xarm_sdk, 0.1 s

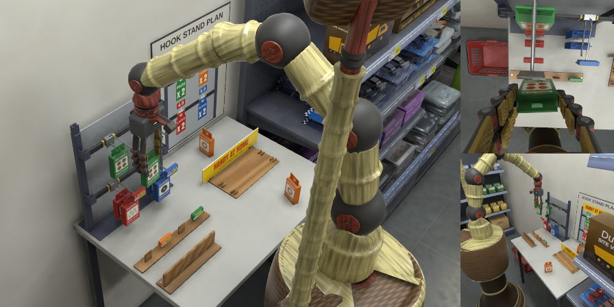R 548 276 347, 0 -1 -100, 40 -92 1, 57. Camera -555 788 1447, 61 -44 -66, -54 -84 6
arm.set_servo_cartesian([548.0, 275.6, 347.2, 179.4, 0.1, 23.6])
arm.set_gripper_position(367)

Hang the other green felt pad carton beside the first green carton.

arm.set_servo_cartesian([567.9, 293.8, 319.5, 180.0, -0.1, 19.1])
arm.set_gripper_position(355)
